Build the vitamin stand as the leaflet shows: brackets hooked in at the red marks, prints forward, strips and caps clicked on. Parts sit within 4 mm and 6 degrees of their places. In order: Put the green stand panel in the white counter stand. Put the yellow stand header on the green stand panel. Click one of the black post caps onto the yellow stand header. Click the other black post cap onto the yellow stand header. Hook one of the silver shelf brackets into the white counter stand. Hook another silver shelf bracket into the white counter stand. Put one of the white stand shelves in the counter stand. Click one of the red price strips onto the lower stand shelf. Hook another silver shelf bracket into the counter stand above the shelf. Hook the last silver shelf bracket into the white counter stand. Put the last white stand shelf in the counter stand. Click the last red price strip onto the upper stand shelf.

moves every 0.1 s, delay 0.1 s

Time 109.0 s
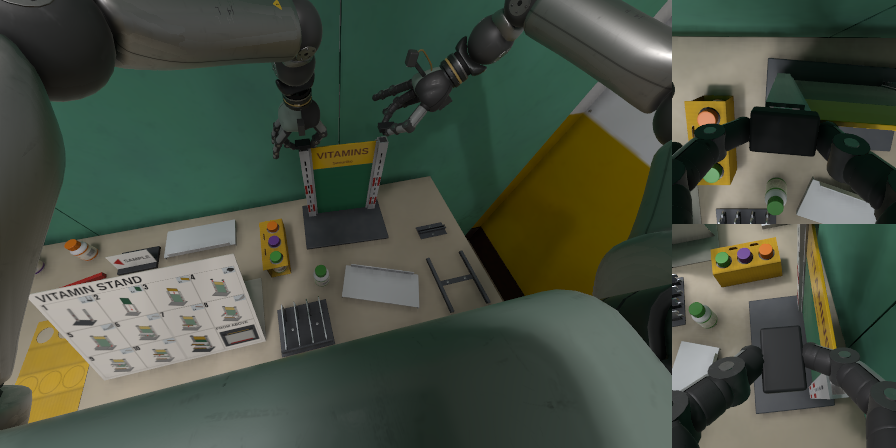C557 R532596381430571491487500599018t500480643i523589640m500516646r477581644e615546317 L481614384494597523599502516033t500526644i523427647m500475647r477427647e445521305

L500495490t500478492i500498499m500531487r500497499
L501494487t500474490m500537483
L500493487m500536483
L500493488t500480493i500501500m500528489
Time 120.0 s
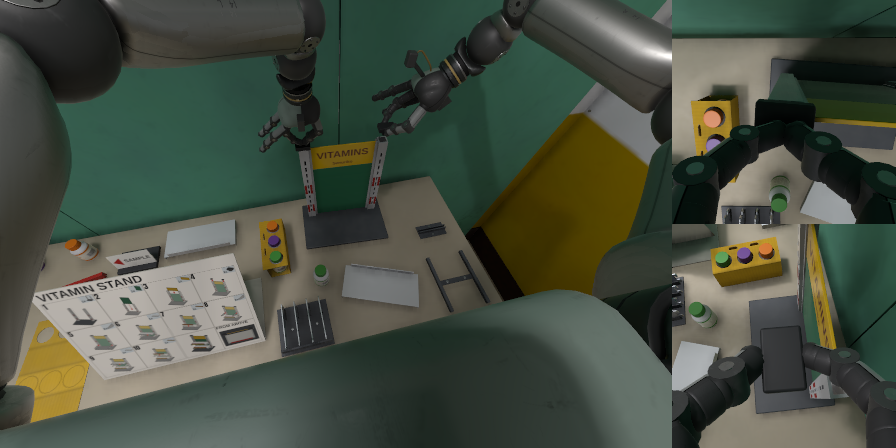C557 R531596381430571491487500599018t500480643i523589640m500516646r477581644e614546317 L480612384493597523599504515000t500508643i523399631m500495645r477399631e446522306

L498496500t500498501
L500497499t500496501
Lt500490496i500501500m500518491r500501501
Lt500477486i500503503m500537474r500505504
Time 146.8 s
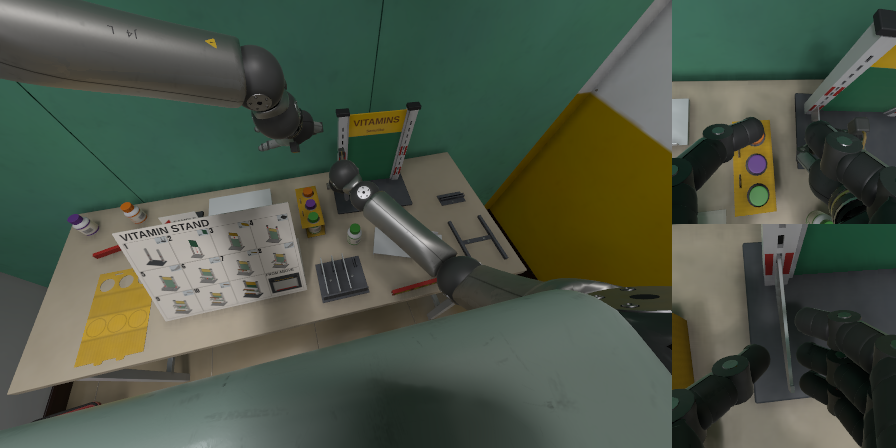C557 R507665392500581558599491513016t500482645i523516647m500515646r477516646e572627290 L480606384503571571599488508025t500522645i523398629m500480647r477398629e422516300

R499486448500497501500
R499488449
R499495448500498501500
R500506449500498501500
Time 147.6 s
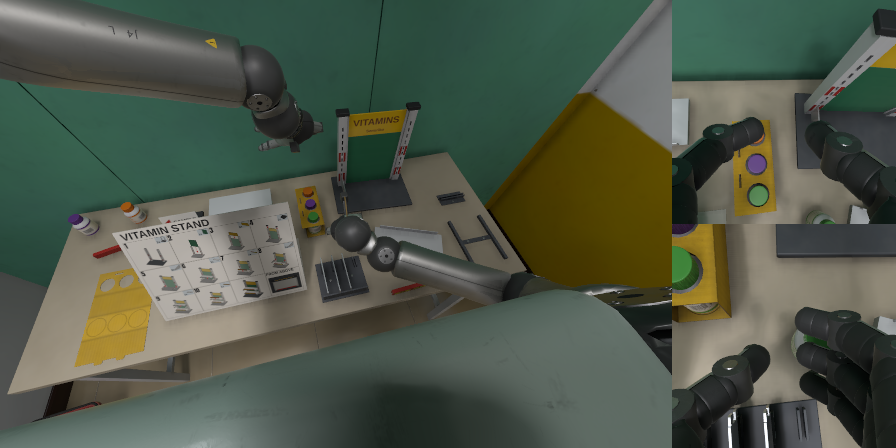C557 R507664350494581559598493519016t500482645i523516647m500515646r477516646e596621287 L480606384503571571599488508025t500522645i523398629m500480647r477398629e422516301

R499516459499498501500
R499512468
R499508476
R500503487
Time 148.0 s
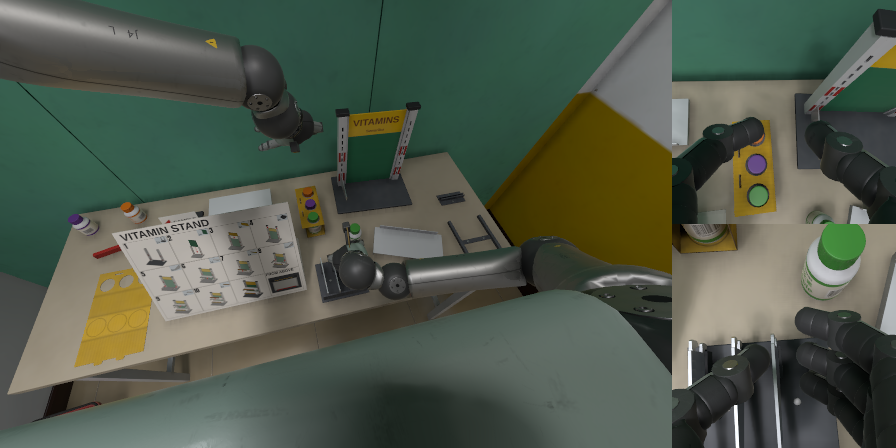C557 R507671333491581558597495522016t500482645i523516647m500515646r477516646e601609300 L480606384503571571599488508025t500522645i523398629m500480647r477398629e422516301

hold
hold
hold
hold
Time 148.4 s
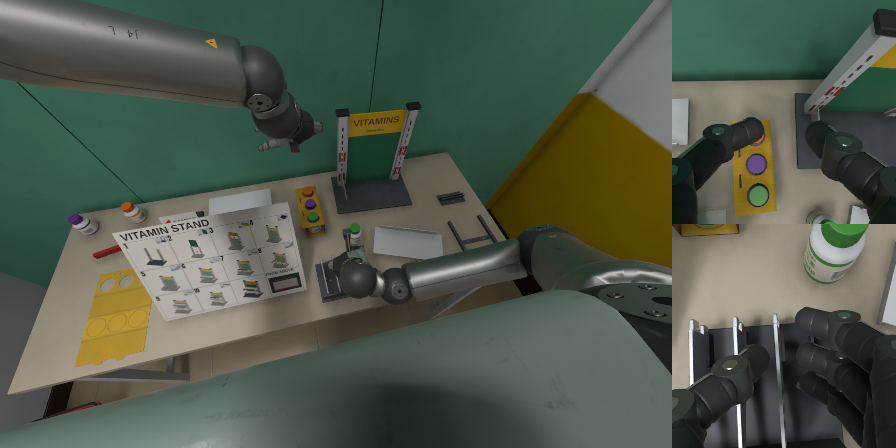C557 R508672330491581558597495522016t500482645i523516647m500515646r477516646e600608302 L480606384503571571599488508025t500522645i523398629m500480647r477398629e422516301

hold
R499500498
hold
R499499498
R499499498
hold
R499500498501500500500t500502500i500499500m500499500r500498500
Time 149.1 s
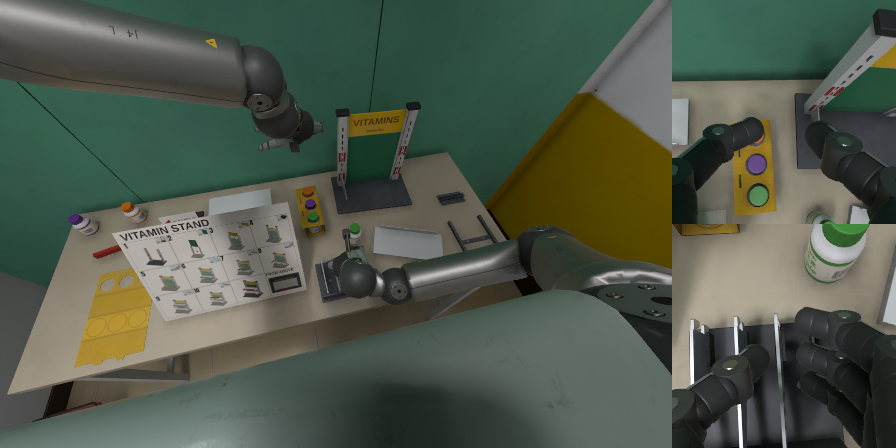C557 R507672330491581558597495522016t500482645i523516647m500515646r477516646e600608302 L480606384503571571599488508025t500522645i523398629m500480647r477398629e422516301

R499504497501499500500t500503499i500498499
R499509497501499500500t500500501i500499500m500500501r500499500
R499515496502499500500t500500501m500501500
R499519497m500499500
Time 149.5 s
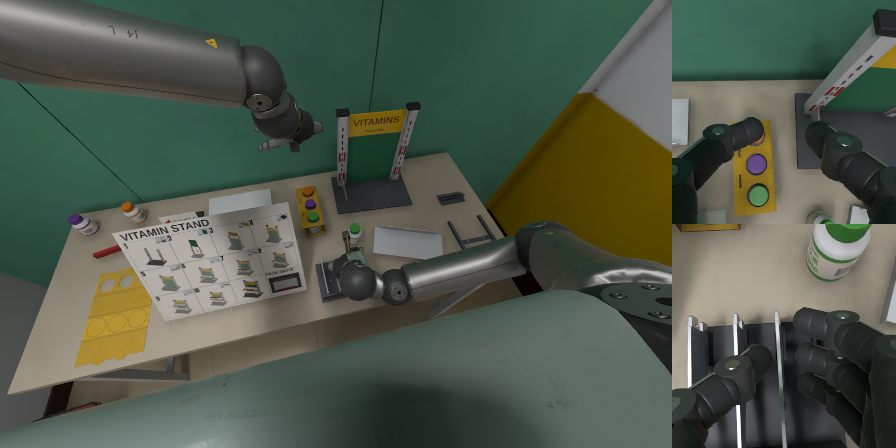C557 R507675330491581558597494523014t500484644i523515646m500515647r477515646e599607305 L480606384503571571599488508025t500522645i523398629m500480647r477398629e422516301

R500522497t500501500m500499500
R500520496e496513490
R500515497e498513488
R500509497e500509490
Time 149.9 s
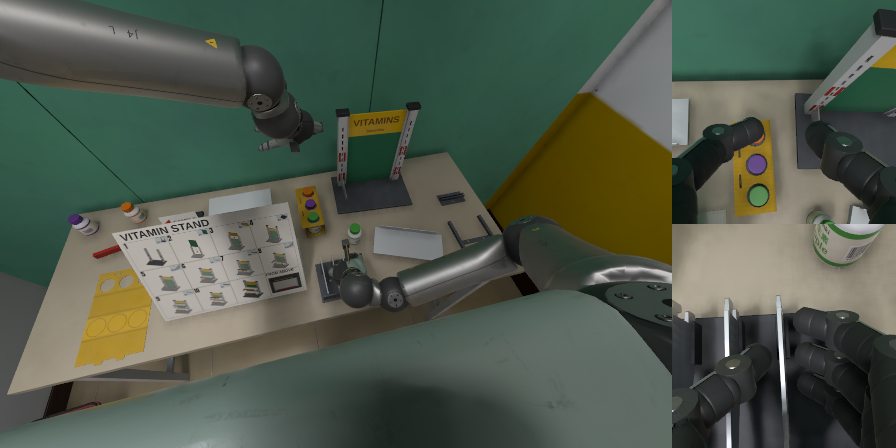C557 R507684329490580560597494523013t500483645i523515647m500515647r477515646e595607306 L480606384503571571599488508025t500522645i523398629m500480647r477398629e422516300

R499505498t500498500e500506494
R499504498e499504497
Rt500495501
Rt500494502
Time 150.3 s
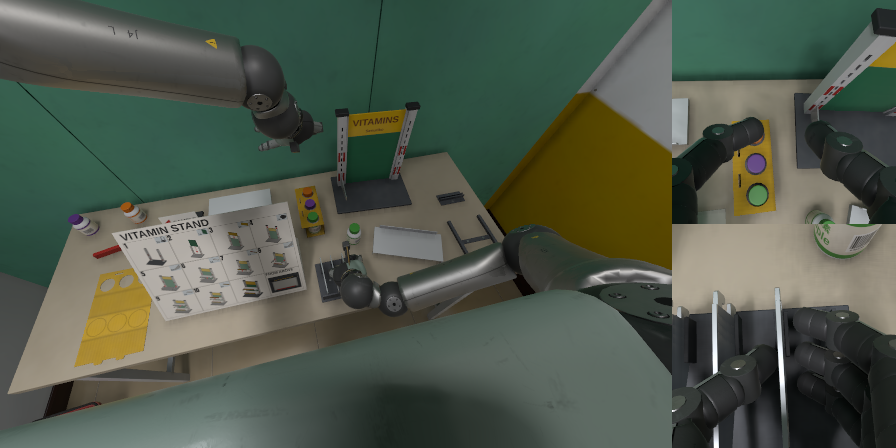C557 R507686330489580559597496523009t500487644i523515647m500514647r477515646e595610304 L480606385503571571599488508025t500522645i523398629m500480647r477398629e422516301

Rt500493502
Rt500498502i500498500m500497500r500498500
Rt500502501i500495500m500494499r500495500
Rm500494500
Rt500503501i500495500m500495500r500495500
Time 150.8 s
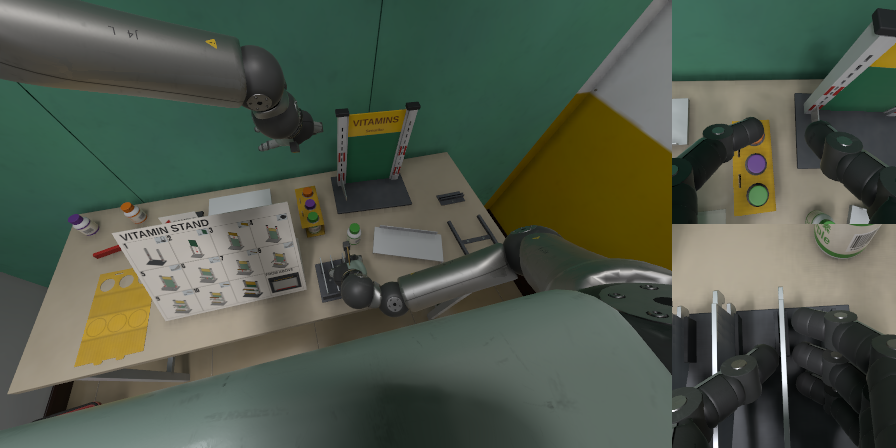C557 R507686330489580559597496523006t500488644i523513647m500512647r477513647e596610304 L480606385503571571599488508025t500522645i523398629m500480647r477398629e422516301

Rt500502501i500495500m500495500r500495500
Rt500497501i500495500m500499500r500495500
Ri500500499r500495500
Rt500510495i500495497m500493497r500495497
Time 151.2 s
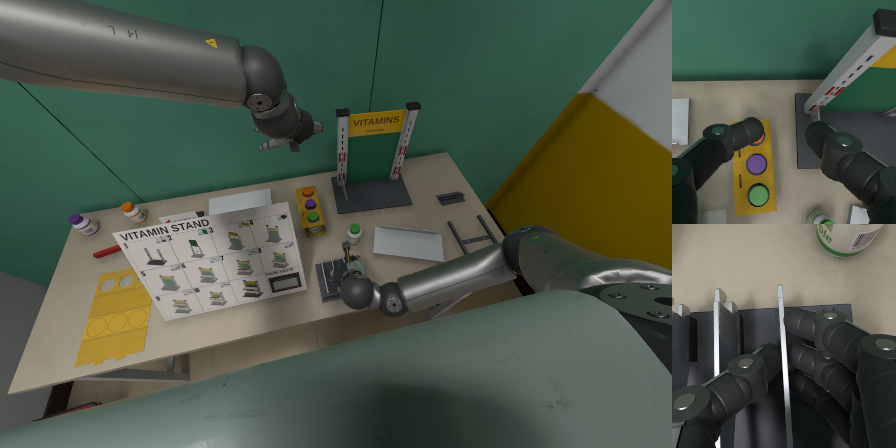C557 R507686329489580559597496523000t500491645i523509647m500509647r477508647e596610304 L480606385503571571599488508025t500522645i523398629m500480647r477398629e422516301

Rt500524486i500487494m500485493r500489494
Rt500534476i500480490m500479489r500483490
R499499498t500534476i500479490m500479489r500482490
R499492498e500501499
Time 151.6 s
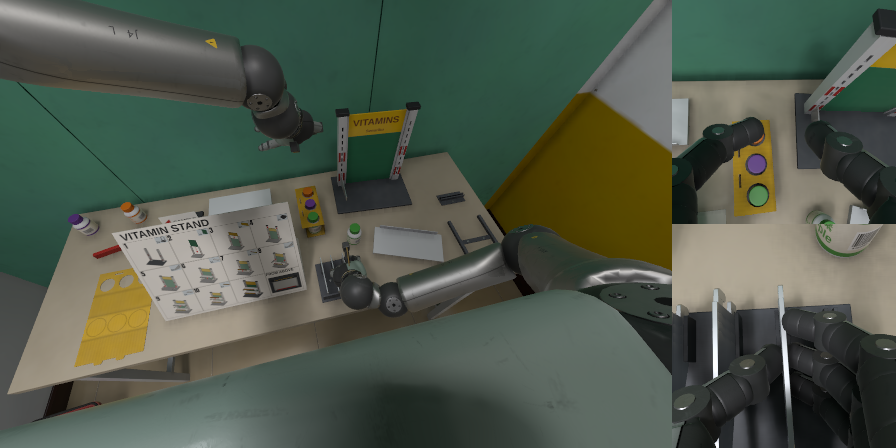C557 R507686329490580559597495523000t500493643i523508646m500507647r477507646e595610304 L480606385503571571599488508025t500522645i523398629m500480647r477398629e422516301

R499484498t500532477i500480490e502499499
R499478498500500501500t500527482i500483491m500482491r500485492e504495503
R499475499t500524486i500485493m500484493r500487494e504492506
R500478499t500523486e503493505
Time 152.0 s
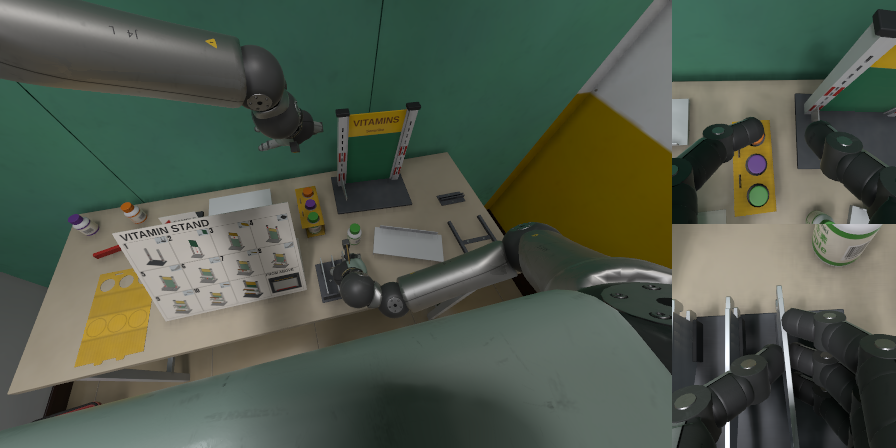C557 R507681329490580559597495523000t500493643i523508646m500507647r477507646e596608305 L480606384503571571599488508025t500522645i523398629m500480647r477398629e422516301

R499483499
R499491498500500501500
Rm500484492
hold
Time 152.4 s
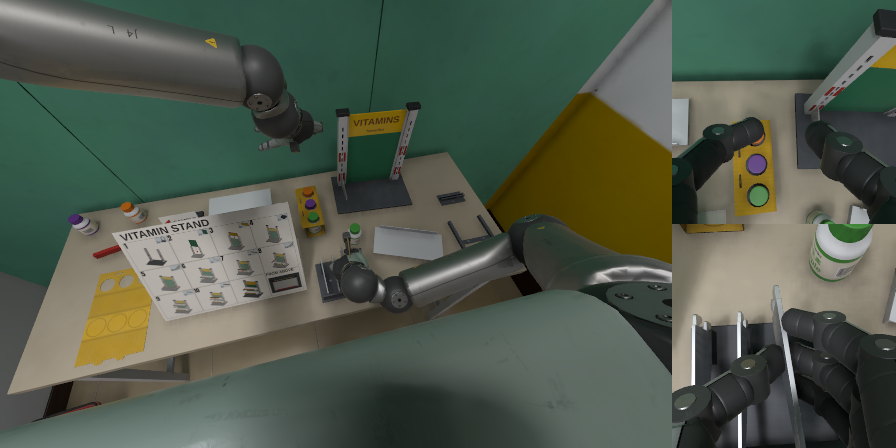C557 R507674329489580559597496524000t500493643i523508646m500507647r477507646e597606307 L480606384503571571599488508025t500522645i523398629m500480647r477398629e422516301

hold
R508500501501501499500
R517500505
R529499510501501499500
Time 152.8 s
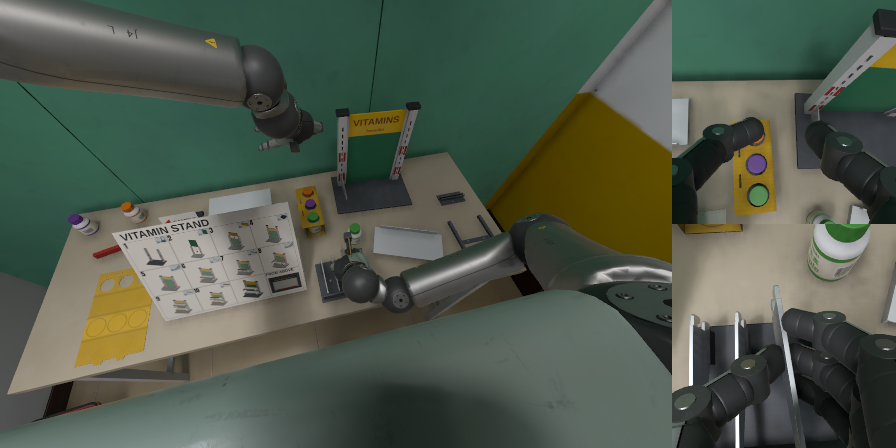C557 R509674330490580560597496523000t500493643i523508646m500507647r477507646e598605307 L480606384503571571599488508025t500522645i523398629m500480647r477398629e422516301

R540500513501502499500
R545499516501502499500
R545499517501502499500t500524485m500483492r500485493
R542499520501502499500t500523486m500484492r500486493e530497456
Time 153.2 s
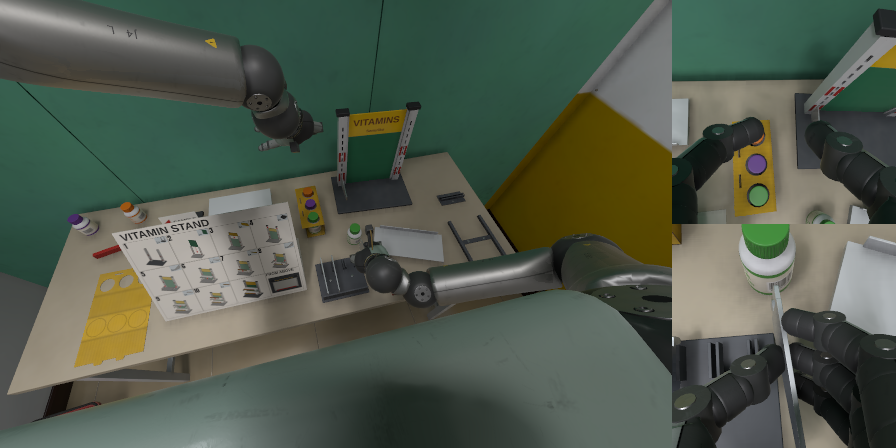C557 R524674337492579561598494520000t500493643i523508646m500507647r477507646e614604293 L480606384503571571599488508025t500522645i523398629m500480647r477398629e422516300

R536499525501502499500t500523487e520501460
R527499533501502499500e504513466
R519499541501503498500e489524473
R515499546501503498500e478531479
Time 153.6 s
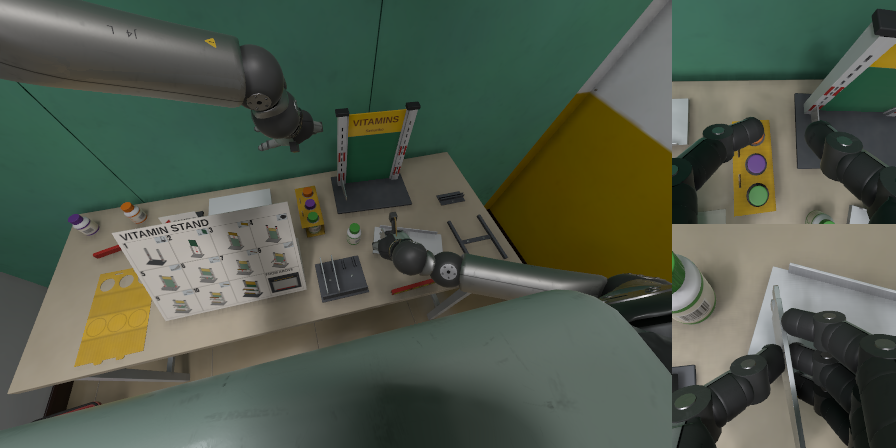C557 R540674349496579562598492517000t500493643i523508646m500507647r477507646e623605276 L480606385503571571599488508025t500522645i523398629m500480647r477398629e421516301

R514498547502502499500t500524485m500483492r500485493e472531487
R514498547502502499500t500527482i500483492m500481490r500483491
R514497547501503499500t500530479i500481490m500479489r500481490
R515497548501503498500t500532477i500480489m500478488r500480489
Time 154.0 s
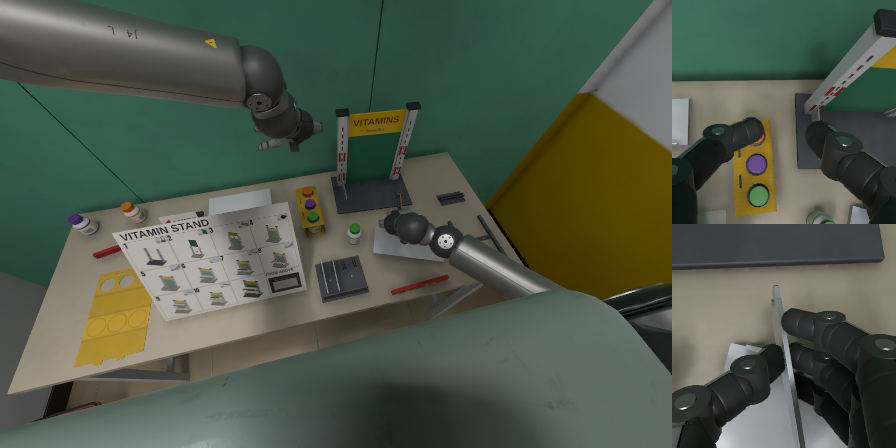C557 R548675369500578563599490513000t500493643i523508646m500507647r477507646e613617270 L480606385503571571599488508025t500522645i523398629m500480647r477398629e422516301

R514498546501503498500t500531478i500480490e482503527
R514497547502503499500e483499530
R514497547502502499500e482498531
R514498545501502498500e482497532
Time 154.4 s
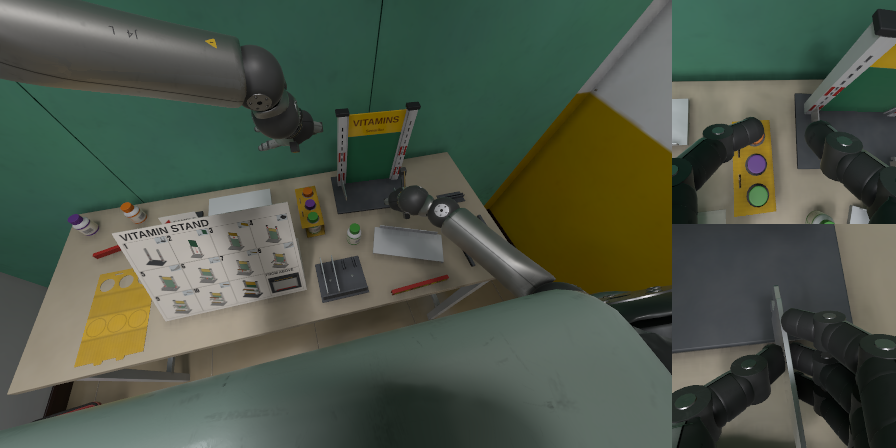C557 R555675391504577564599488509000t500494643i523508646m500507647r477507646e604619280 L480606384503571571599488508025t500522645i523398629m500480647r477398629e422516300

R514498544501503498500e481494533
R511498534
R506498521
R503498509501501500500t500529480i500481490m500479489r500481490
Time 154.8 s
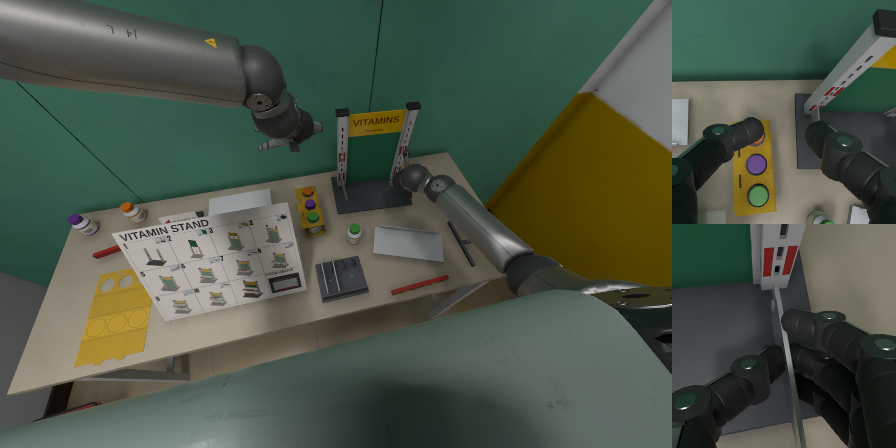C557 R560675409508577564599485506000t500494643i523508646m500507647r477507646e597617292 L480606384503571571599488508025t500522645i523398629m500480647r477398629e422516300

R501497501t500524485i500484492m500482491r500484492
R500498498t500522487i500486493m500484492r500486493
hold
R499499499
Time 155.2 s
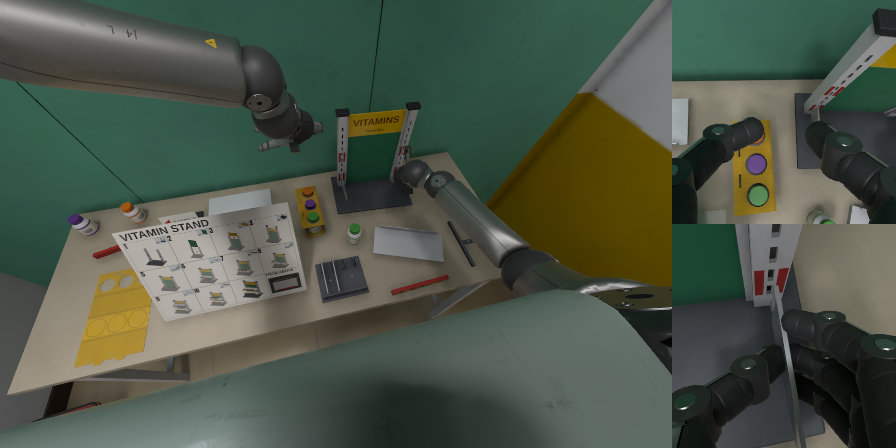C557 R561675412508576564599485505000t500493643i523508646m500507647r477507646e596617294 L480606384503571571599488508025t500522645i523398629m500480647r477398629e422516300

R499501503498500499500
R499502506496500499500
R499502507496500500500
R499503506496500500500
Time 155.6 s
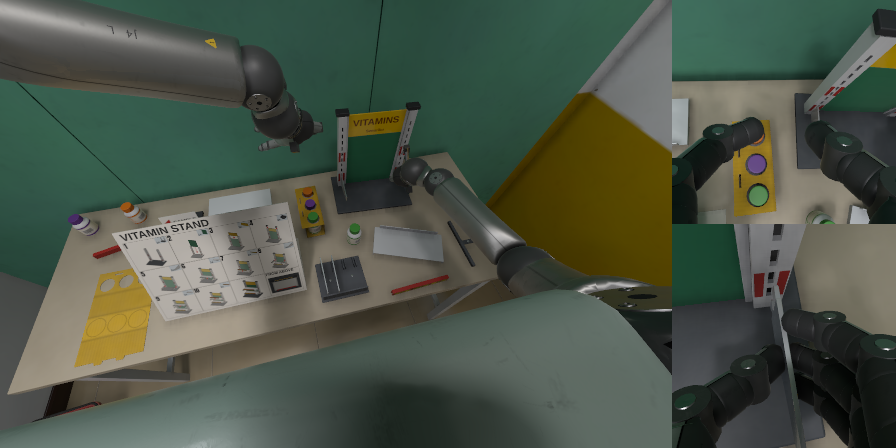C557 R561676414509578562599485505000t500493643i523508646m500507647r477507646e594616296 L480606384503571571599488508025t500522645i523398629m500480647r477398629e422516300

R498503505
R499503504
R499501502
R499500501
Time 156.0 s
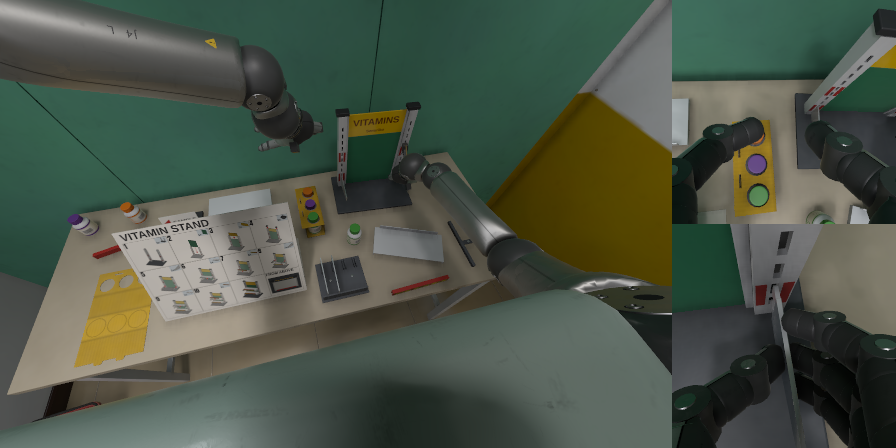C557 R561678417508580559599485506000t500493643i523508646m500507647r477507646e590616300 L480606384503571571599488508025t500522645i523398629m500480647r477398629e422516300

R499499501
R499498501
hold
hold
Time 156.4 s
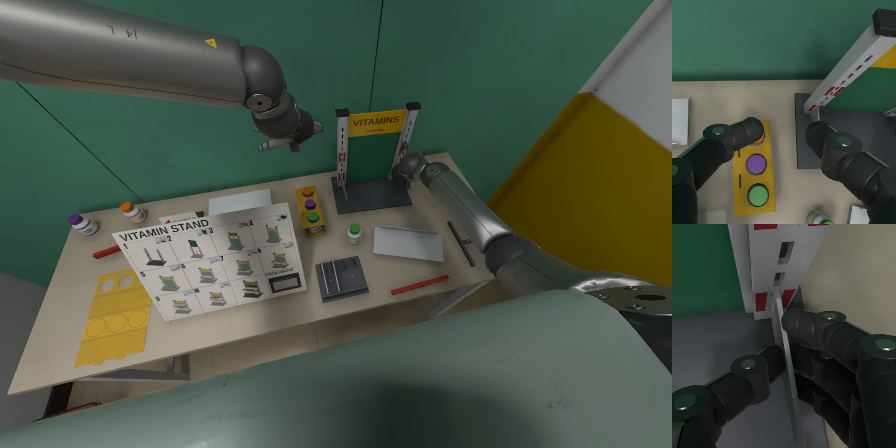C557 R561678418508580559599485506000t500493643i523508646m500507647r477507646e589615301 L480606384503571571599488508025t500522645i523398629m500480647r477398629e422516300

hold
hold
hold
R500498499
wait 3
R499498500
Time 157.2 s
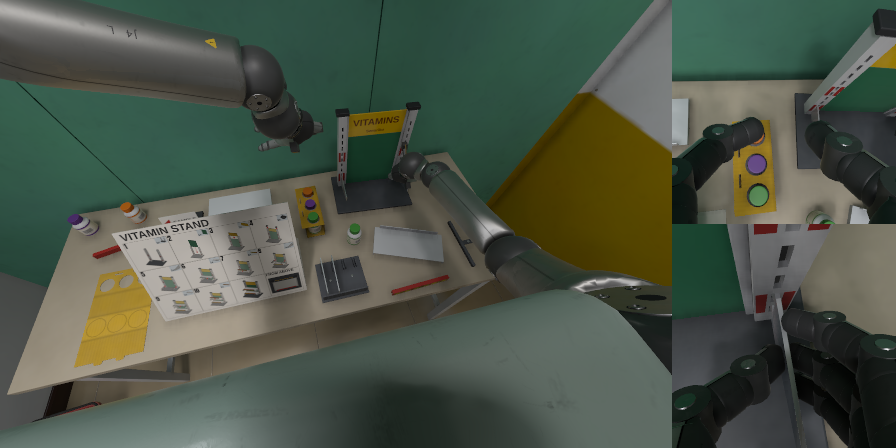C557 R561678418508580559599485506000t500493643i523508646m500507647r477507646e589615301 L480606384503571571599488508025t500522645i523398629m500480647r477398629e422516300

R499498502
R499499502500501500500t500521488
R499501501
R499503500t500523487i500485493m500482491r500484492
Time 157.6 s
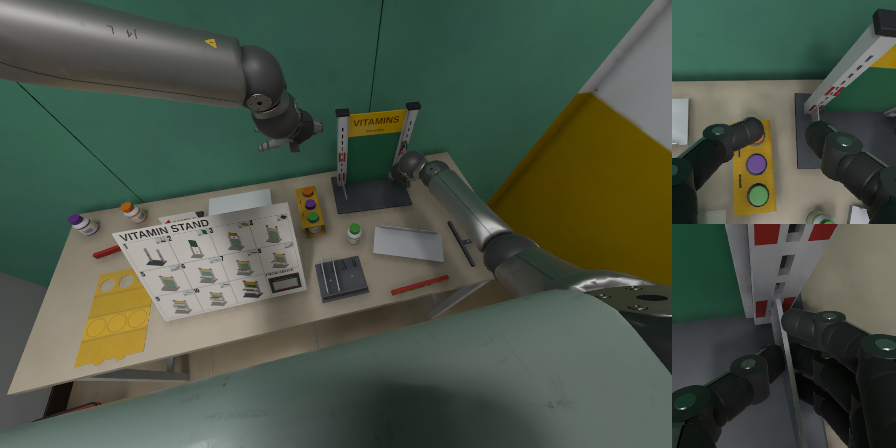C557 R561678419509580559599485506000t500493643i523508646m500507647r477507646e589615302 L480606384503571571599488508025t500522645i523398629m500480647r477398629e422516300

R500505500t500526484i500483492m500480490r500482491
R500505500
R500503500r500482490
Rt500529480i500481491m500479488r500480489
